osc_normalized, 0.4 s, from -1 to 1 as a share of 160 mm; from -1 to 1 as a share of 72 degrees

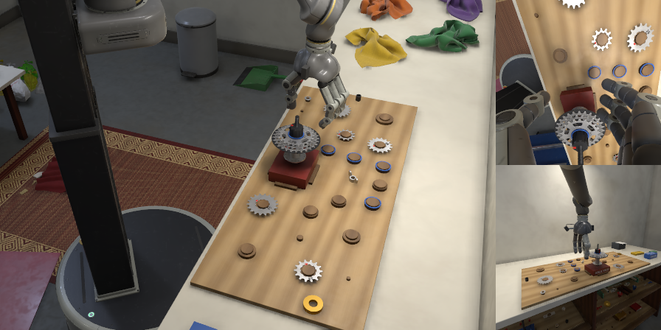R 506 -191 149, 0 0 -100, 64 -77 0, 89, tips 0 -63 176, 30 48 178, 0 49 178, -30 47 178. Base. Camera 23 -1267 924, 21 74 -64, 96 -28 -1

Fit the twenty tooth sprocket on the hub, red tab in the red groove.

[0.248, 0.250, -0.113, -0.001, 0.002, 0.107, 0.10, 0.000, 0.043, 0.001, 0.000, -0.006, 0.000, 0.000, 0.000, 0.000, 0.000, -0.012, 0.000, 0.000, 0.000, 0.000]
